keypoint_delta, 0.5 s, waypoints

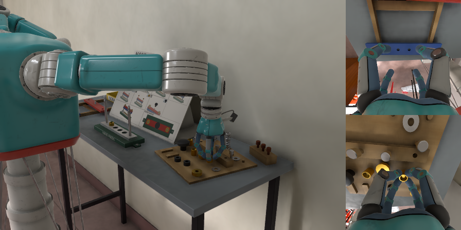R 110 466 989, 0 100 0, -23 0 -97, 14, tips 0 -13 123, 13 0 123, 0 14 123, -14 0 123. L -478 420 1526, 0 100 0, 99 0 -17, 70, tips 0 42 123, 42 0 123, 0 -42 123, -41 0 123. Base. Camera 506, 0 32 95, 100 1 0

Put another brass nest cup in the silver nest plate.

R453439537497500488504499514t500509495i487500492m500486493r513500493 L500500500504500500495500501t500501500i500500500m500501500r500500500 B500500500
